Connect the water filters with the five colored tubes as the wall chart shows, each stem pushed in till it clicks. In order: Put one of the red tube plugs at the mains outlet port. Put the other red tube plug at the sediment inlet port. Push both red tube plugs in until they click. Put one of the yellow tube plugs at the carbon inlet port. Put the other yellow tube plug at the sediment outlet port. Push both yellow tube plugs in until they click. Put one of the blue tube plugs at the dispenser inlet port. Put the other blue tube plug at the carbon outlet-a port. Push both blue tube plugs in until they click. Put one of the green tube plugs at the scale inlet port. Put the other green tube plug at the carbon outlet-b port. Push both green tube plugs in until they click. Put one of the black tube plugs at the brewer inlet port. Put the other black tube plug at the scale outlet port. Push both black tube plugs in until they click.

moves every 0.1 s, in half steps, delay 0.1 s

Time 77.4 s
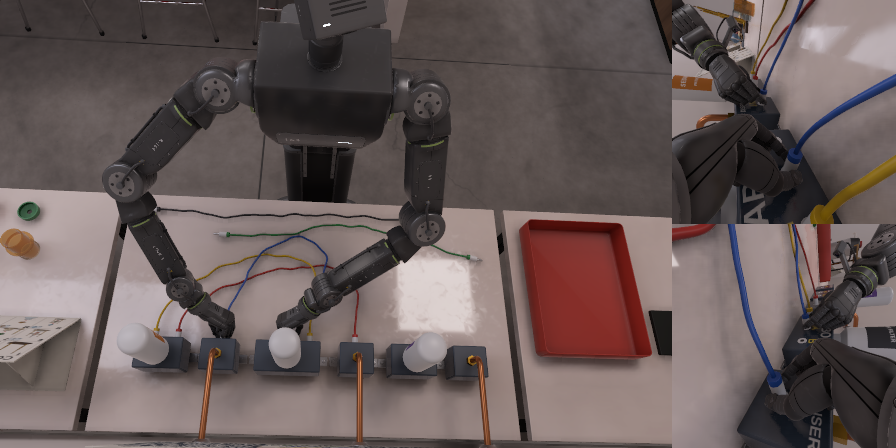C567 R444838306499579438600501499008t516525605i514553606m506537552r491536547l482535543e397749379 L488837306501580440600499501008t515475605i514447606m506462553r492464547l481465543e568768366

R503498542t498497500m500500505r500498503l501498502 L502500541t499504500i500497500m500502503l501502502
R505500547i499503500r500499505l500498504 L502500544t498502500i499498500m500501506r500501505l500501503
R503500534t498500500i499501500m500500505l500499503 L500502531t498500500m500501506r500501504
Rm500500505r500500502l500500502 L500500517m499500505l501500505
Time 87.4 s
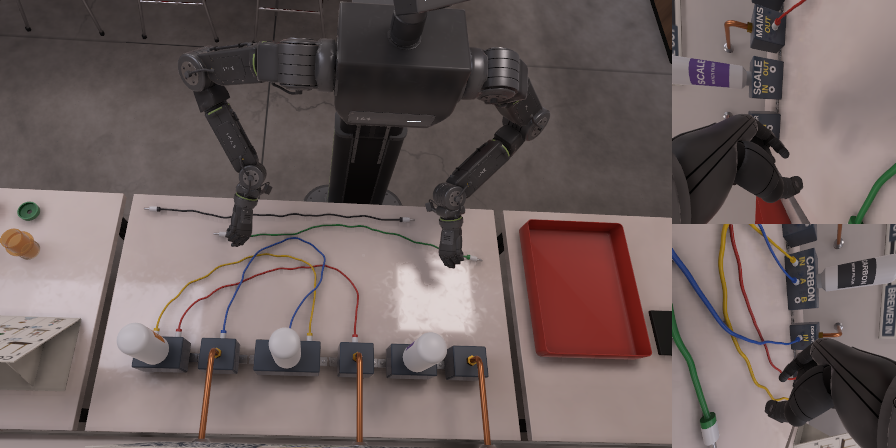C567 R442826375440579484525500403016t513520604i513559606m505537562r492534555l482533550e431744453 L609826363557579478536500593015t513480604i513441606m505463563r492466555l482468550e643764443

R461520534500544500500 L589516526499458499500
R462526533500542500500 L581524523499460499500
R469526526501536501500e524526510 L562528519500468500500
R479520519501528501500 L544526515501476499500
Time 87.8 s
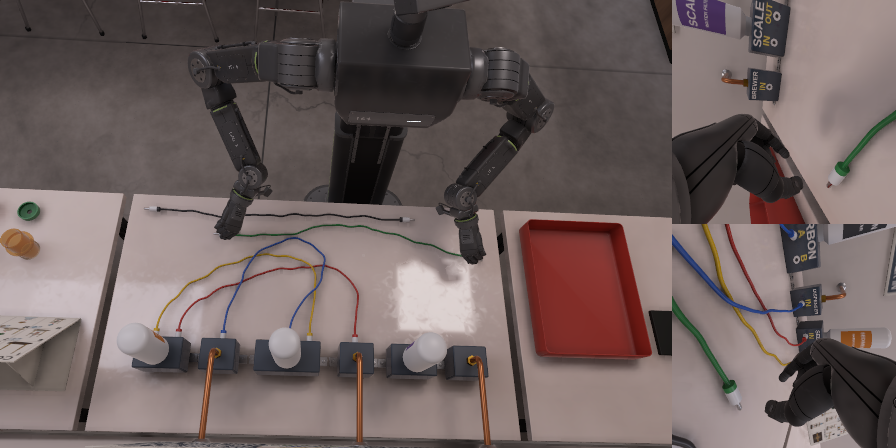C567 R435830381439579500500500400016t513520604i513559606m505537562r492534555l482533550e436748457 L623830368561579492513500599015t513480604i513441606m505463563r492466555l482468550e643762447

R490512510 L526518508
hold
L504502501500498500500
L500500500
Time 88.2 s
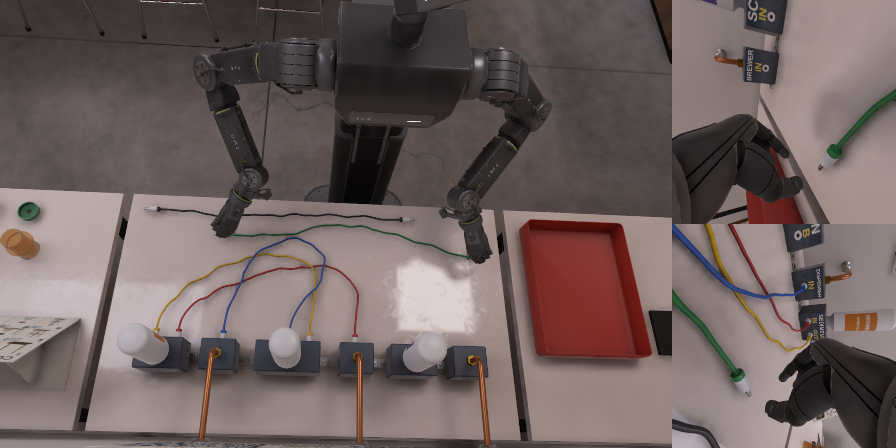C567 R434832383438579504493500400016t513520604i513559606m505537562r492534555l482533550e437749457 L626832369561579496507500600015t513480604i513441606m505463563r492466555l482468550e643762448

L500500500
R500500500
hold
R499500499 L500500497
R499500499
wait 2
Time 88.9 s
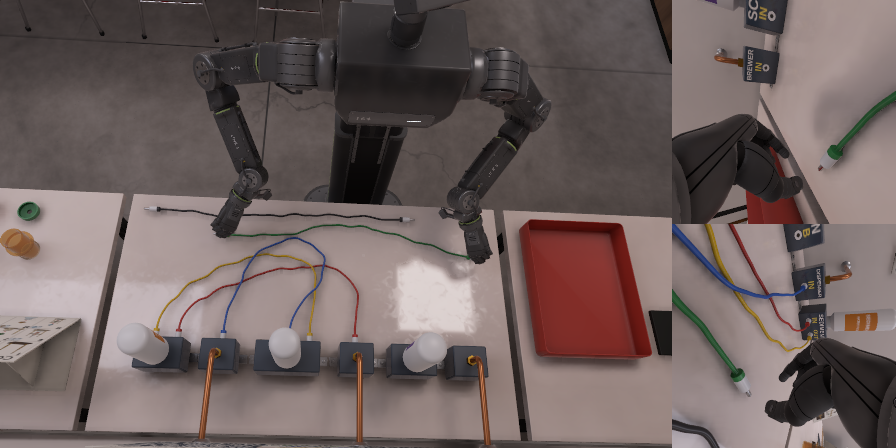C567 R434832382438579504493500400016t513520604i513559606m505537562r492534555l482533550e437749457 L626832369561579496507500600015t513480604i513441606m505463563r492466555l482468550e642763447

R503512500499492499500 L494512503500510500500
R504526499499482499500 L490528507500518500500
R506548500500474500500 L487548510500524500500
R506560500500474500500 L489560511500524500500
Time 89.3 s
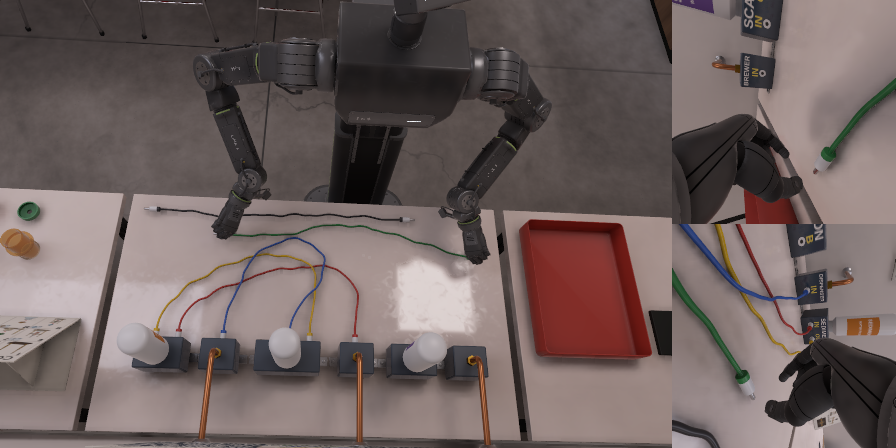C567 R434836382438579499502500400016t513520604i513559606m505537562r492534555l482533550e437750457 L625836369561579491515500599015t513480604i513441606m505463563r492466555l482468550e642763447

R504558501500482500500 L492556509500518500500
R503544500 L494544506
R500524500 L499526501
R500510500
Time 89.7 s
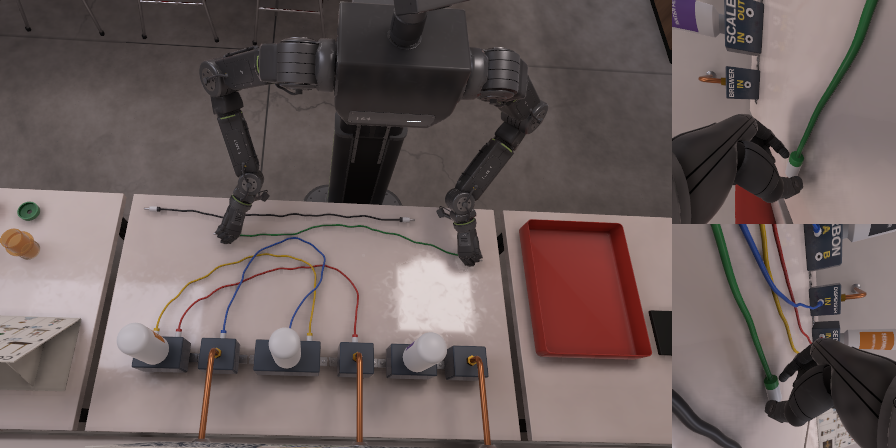C567 R434844382438579494510500400016t513520604i513559606m505537562r492534555l482533550e441755456 L624844370560579486523500597015t513480604i513442606m505463563r492466555l482468550e640764447

hold
L500502500i500499500
hold
Rt500502500i500496499 Lt500498500i500503500
R501498501t500504500i500494500 L501498501t501495500i501505500
R501496501 L501496501i501506500
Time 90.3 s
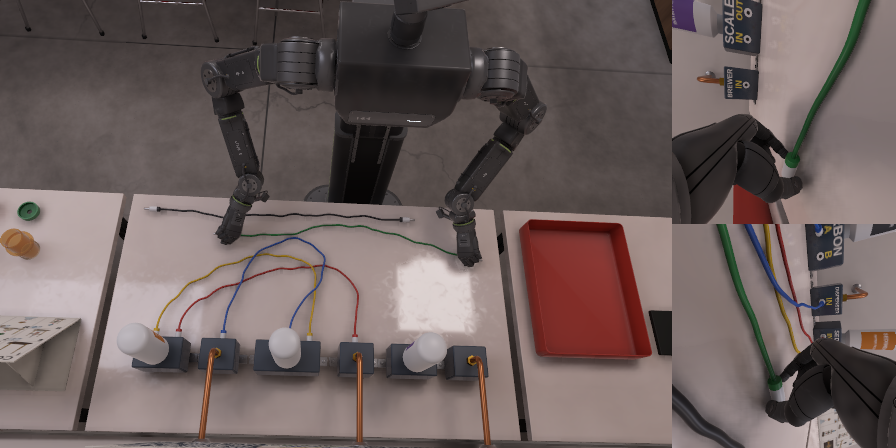C567 R435845382439579494510500400015t512520604i512558605m505537562r492534555l482533550e441755456 L623845370560579486523500597015t512480604i512442606m506463563r492466555l482468550e640765447

R503494500t501504500i501495500 Lt501496500i501507500
Rt501504500i501494500 L501496501t500497500i500506500
Ri500494500 Lt500497500i501506500
R500500500t500504500i500494500 Lt500499500i500503499
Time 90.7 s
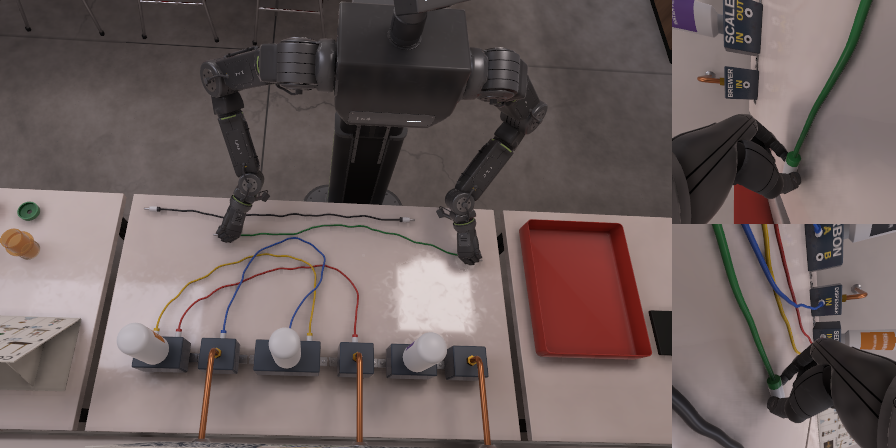C567 R435844382439579494510500400007t513525604i513552606m505537562r492534555l482533550e441754456 L624844370560579486523500597007t513475604i513449606m506463563r492466555l482468550e641764447

Rt500503499i500496498 Lt500495499i501506498m500500499r500500499
Rt501508498i502492497m500500498r500500498l501500498 Lt501491497i502509496m500500497r500500497l501500498
Rt501509497i502491496m500500497
Rt501510497r500500497l501500498 Lt501490497i501509497m500500497
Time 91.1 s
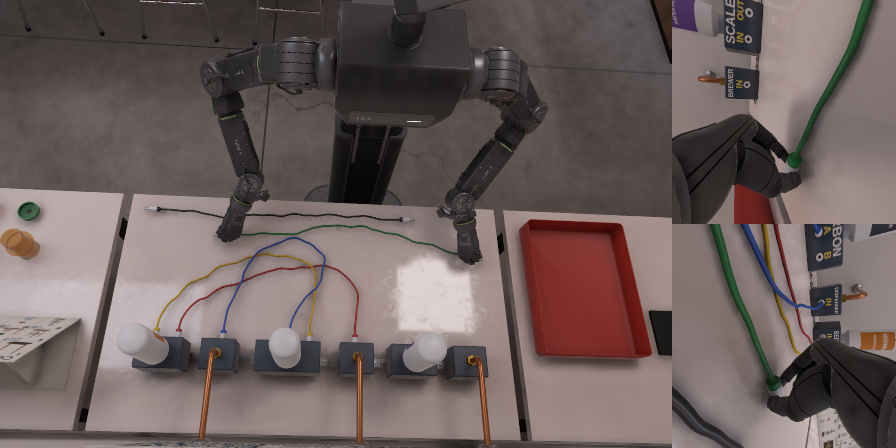C567 R435844382439579494510500400006t513525604i514550605m505537561r492534554l482533549e441754456 L624844370560579486523500597005t513475604i514451605m506463561r492466553l482468549e641764447

Ri501491497m500500497l500500498 Lm500500497r500500498l501500498
Rr500500498l500500498 Lr500500498
Rm500500497r500500498l500500498 Lm500500497r500500498l500500498
R500496500500498500500 L500498500
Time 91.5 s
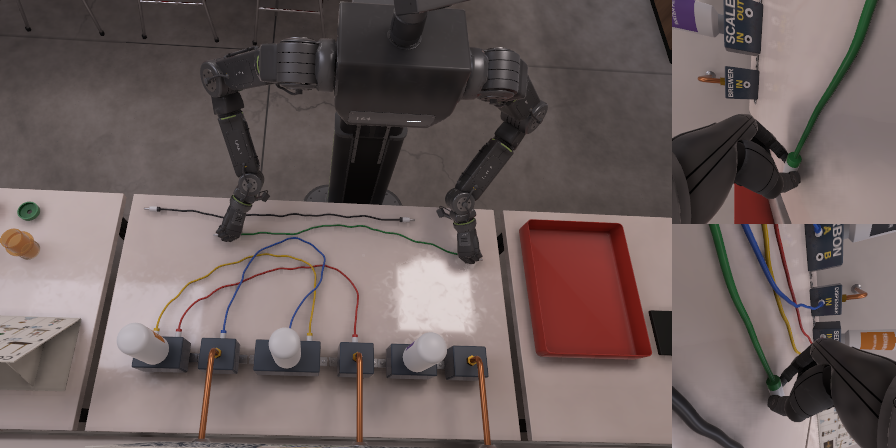C567 R435844382439579494510500400005t513526604i513550605m505537558r492534551l482533547e441754456 L624844370560579486523500597005t513475604i513451605m506463557r492466551l483468547e641764447

R500482500500494500500m500500497r500500498l500501498 L500484500500506500500m500500498r499500498l500500498
R500464500500488500500 L500466500500510500500m500500498r499500498
R504448496500476500500m500500498r500500498l500501498e455446498 L497452497500522500500e547462495
R511444489500466500500e446438489 L491446492499530501500m500500498r500499498l500499499e555456487
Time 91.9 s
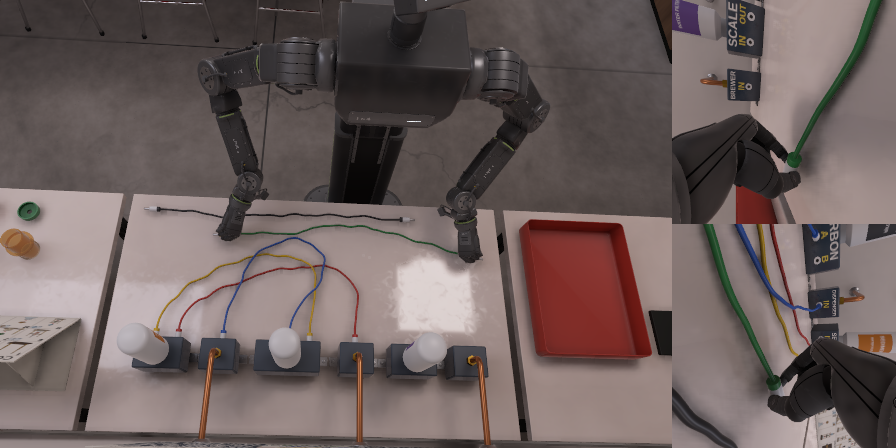C567 R435840382439579491514500401005t513526604i513550605m505537555r492534549l482534545e437749456 L624840370559579484527500596005t513475604i513451605m506463555r492466549l482467545e645761447

R524456473500460500500m500501498r499501499 L479456479500538500500
R535472456500456500500 L463470467500540500500
R543484441500456500500 L451482455500540500500
R546490436500456500500 L446488450500540500500
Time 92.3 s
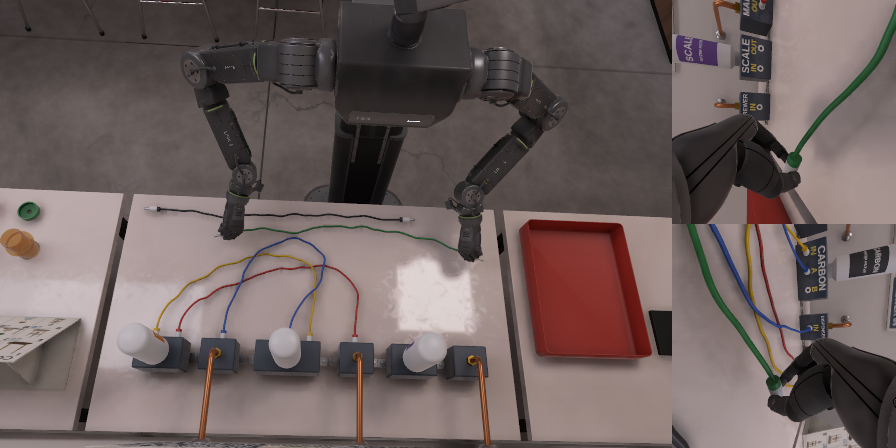C567 R439833376443579476538500408005t513526604i513550605m505538553r491534548l482534544e430743452 L619833366554579470548500588005t513475604i513451605m506463553r492466548l482467544e651757443

R547492434500456500500r500501499l500501499 L446490447500540500500
R547492434499456499500 L446492447499542501500
R549490433499456499500 L444492448499542501500
R549490433499456499500 L444492448500542503500
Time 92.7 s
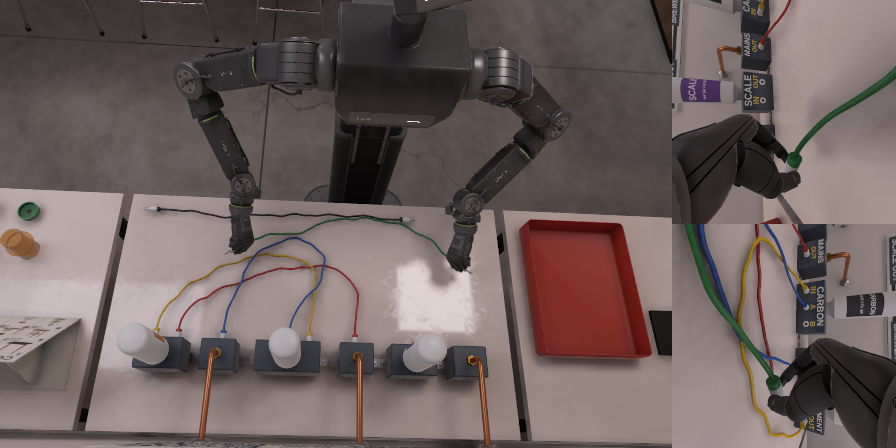C567 R448831364451578462561500421006t513526604i513550605m505538553r491535547l482535543e428744443 L609831356546578458568500573005t513475604i513451605m506463553r492466548l482467544e652758434

R547490434501454499500 L446492447501540501500
R547492434501454499500 L446492447501540501500
R547492434501454499500 L444492446500542500500
R549492433499456499500 L444490446499542501500
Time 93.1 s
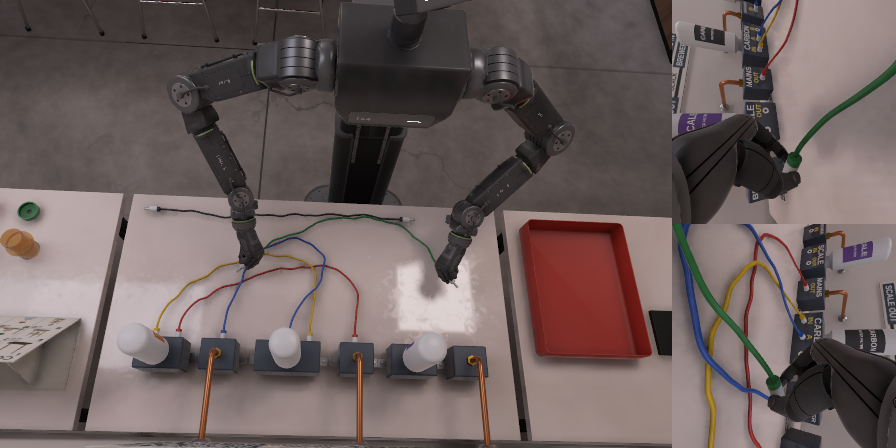C567 R457830352463579450580500441006t513526604i513550605m505538553r491535547l482535543e425744432 L598830346534578448584499554005t513475604i513451605m506463553r492466548l482467544e652758422

R547490432499456499500 L446490447500542503500
R547490432499456499500 L446492447501542501500
R544492434501454499500 L447496448501542501500
R543498436501454499500 L450502448501540501500
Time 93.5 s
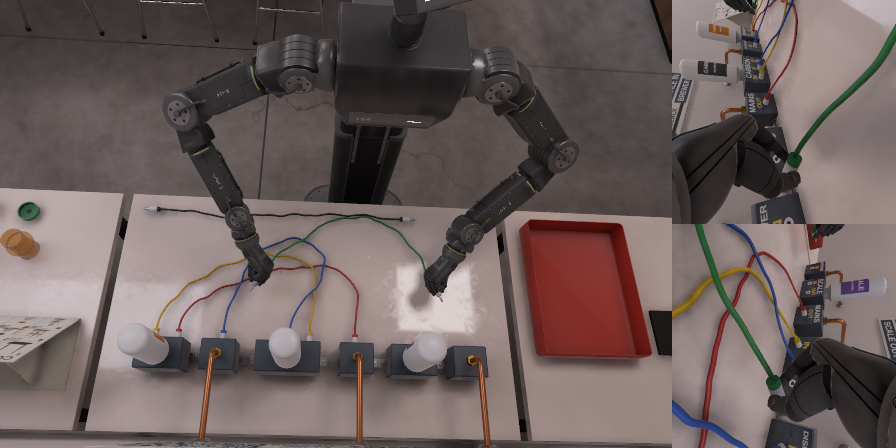C567 R466829339478578442593500464005t513526604i513550605m505538553r491535547l482535543e425744417 L588829337520578441595499531005t513475604i513451605m506463553r492466548l482467544e651756407

R536512437500456500500 L456514448501540501500
R532524442500458500500 L464526451500538500500
R525528452500466500500 L473528459500532500500
R518522464500474500500 L483522472500524500500
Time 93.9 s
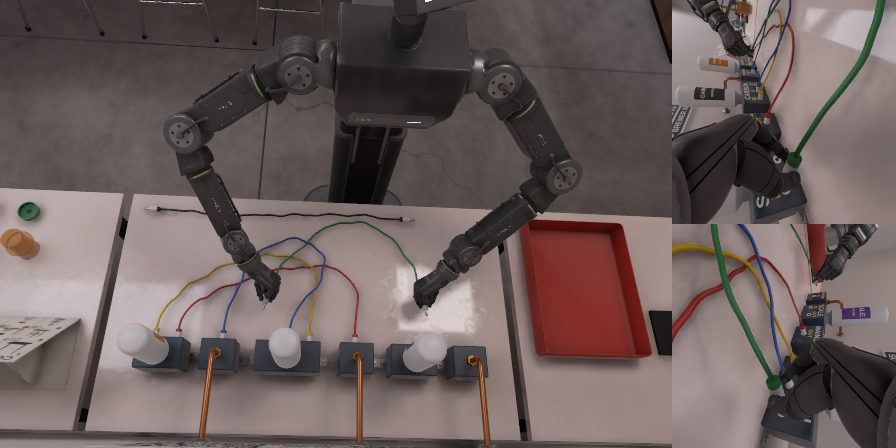C567 R473832328494578438600500490005t513526604i513550605m505538553r491535547l482535543e430747404 L580832327505578438600500508005t513475604i513451605m506463553r492466548l482467544e647753391

R510514481500484500500 L490512485
hold
hold
hold
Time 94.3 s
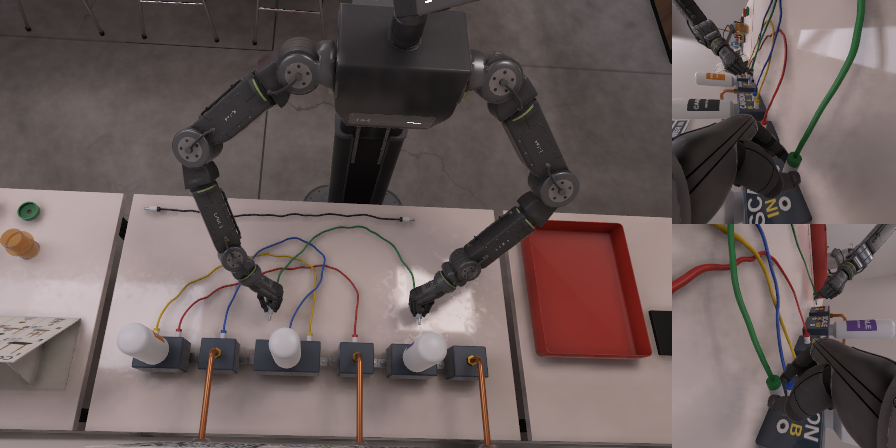C567 R475834324500578438600500500005t513526604i513550605m505538553r491535547l482535543e433749401 L578834324500578438600500500005t513475604i513451605m506463553r492466548l482467544e645752387

R501498501
hold
hold
L501498504
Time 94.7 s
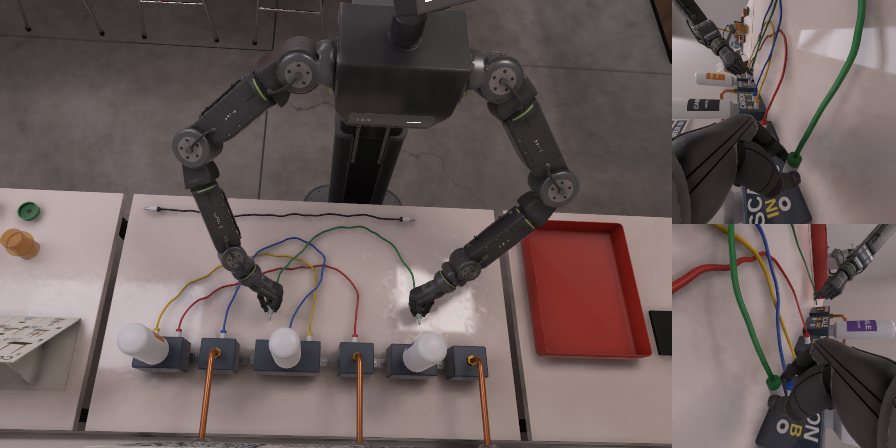C567 R475834324500578438600500500005t513526604i513550605m505538553r491535547l482535543e433749401 L578834324500579438600500500005t513475604i513451605m506463553r492466548l482467544e645752387

R501498504
hold
hold
hold
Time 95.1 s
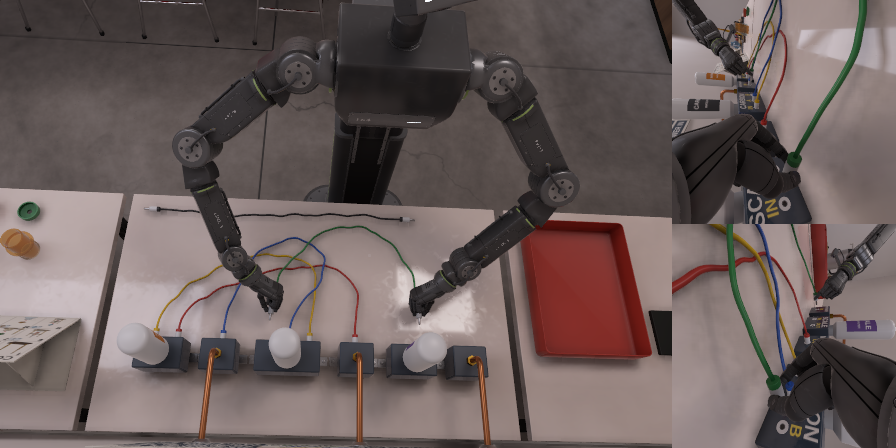C567 R475834325500578438600500500005t513526604i513550605m505538553r491535547l482535543e433748401 L578834324500579438600500500005t513475604i513451605m506463553r492466548l482467544e645752387

R501502482500498500500 L501504482503500500500
R501508462 L501508462
R501512445501498501500 L501512445503500500500
R499514441 L501512439
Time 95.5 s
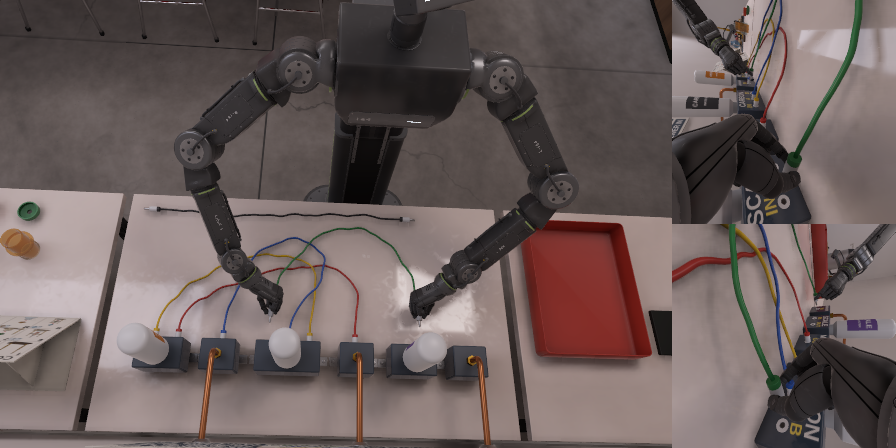C567 R475835321501578438600500501005t513526604i513550605m505538553r491535547l482535543e436750397 L578835320500579439600500500005t513475604i513451605m506463553r492466548l482467544e641750382

R501508448 L501508448
R501502462500500500500 L501502459
R500498475 L500498475
R500496483 L501496482
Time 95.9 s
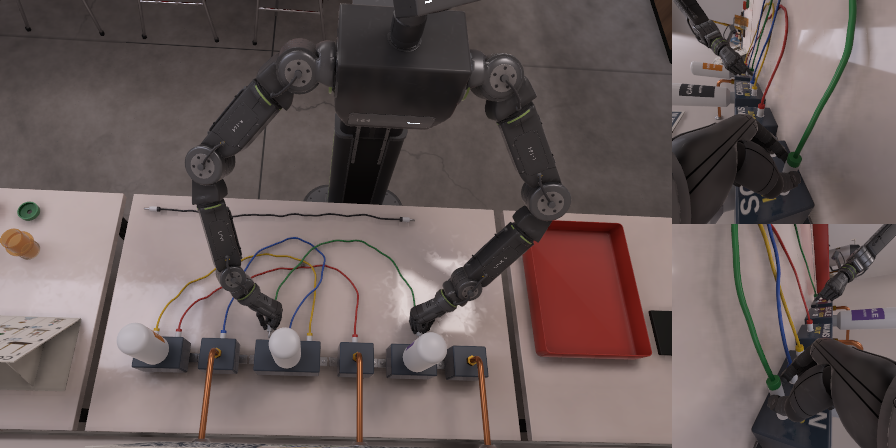C567 R475837312501579439600500501005t513526604i513550605m505538553r491535547l482535543e442752391 L578837311500580440600500500005t513475604i513451605m506463553r492466548l482467544e636749376

R500498486 L500496489
R500498489 L500498489
R501498493
hold
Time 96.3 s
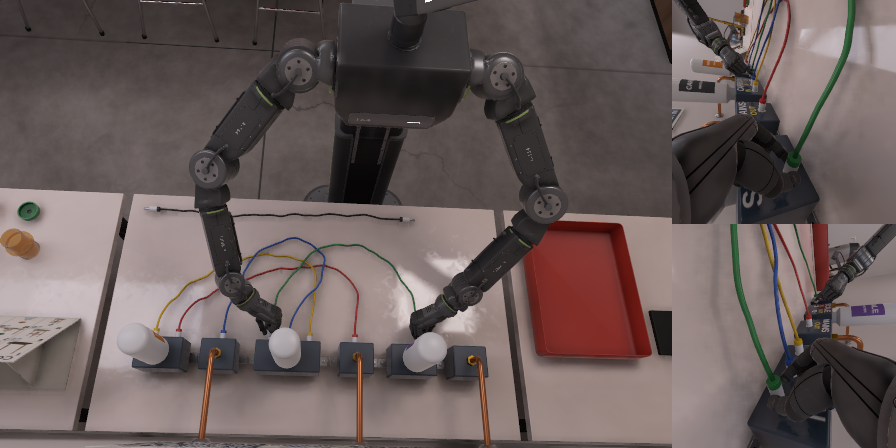C567 R475837309501579439600500501005t513526604i513550605m505538553r491535547l482535543e443753389 L578837308500580440600500500005t513475604i513451605m506463553r492466548l482467544e634748374

L501498501
hold
hold
R500500500t501512497i502488496r500501500 Lt502488497i502511497r500499500l500499500
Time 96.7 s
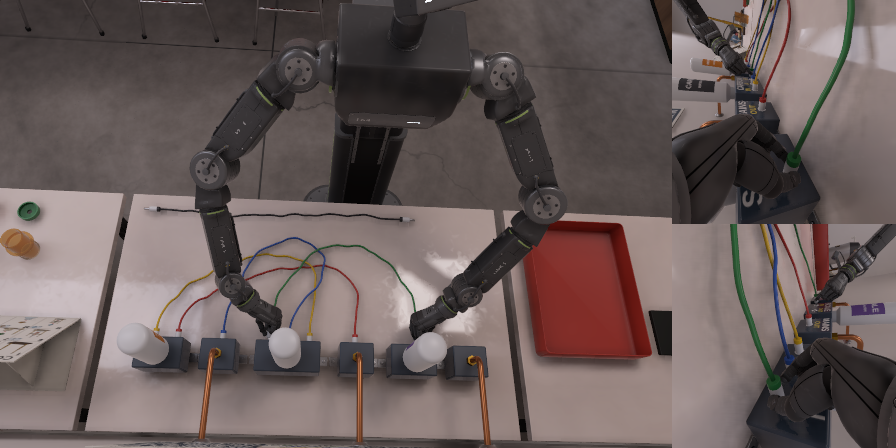C567 R475837309501579439600500501005t513526604i513550605m505538553r491535547l482535543e443753389 L578837308500580440600500500005t513475604i513451605m506463553r492466548l482467544e634748374

Rt502520493i503480492m500500501r500501501l500499501 L501500499t503480493i504519492
R500500497t503526489i505475488 Lt503474489i505525488
R501498496i503475487r500501500 L501500496i505526487
R503498491t503526489i502475487r500500499l500501499 L503498491r500499499l500499499
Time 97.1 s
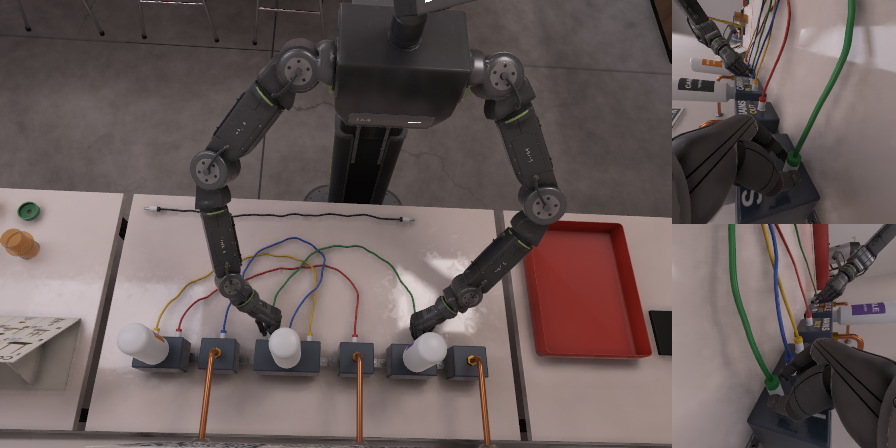C567 R475837308501579439600500501004t513527604i515549606m505538553r492536548l481534544e444753388 L578837308500580440600500500003t513473604i513451606m506463553r492465548l482466544e634748373

R500498486m500500499 L503498486
R500500480 L503498480
R498500479 L501500476500498500500
R500500483
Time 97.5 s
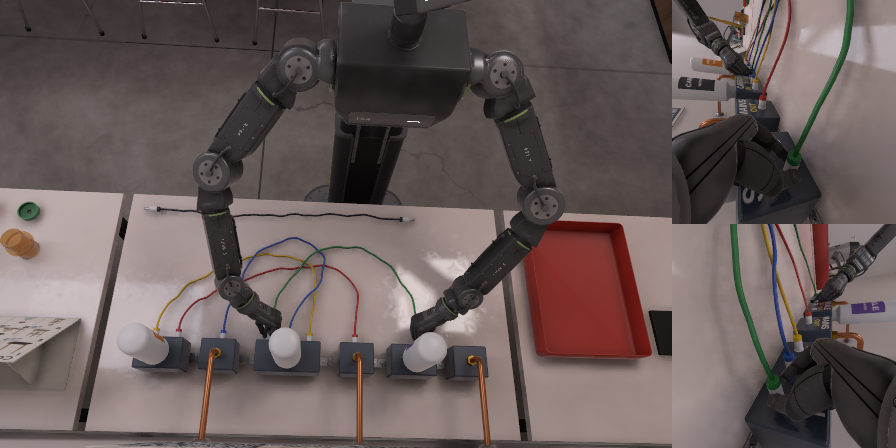C567 R475837306501579439600500501004t514527604i514549605m505538553r492536547l481535543e446753386 L578837306500580440600500500003t514473604i514451606m506463553r492464547l482465543e632748372

hold
L501500490
hold
R498500490
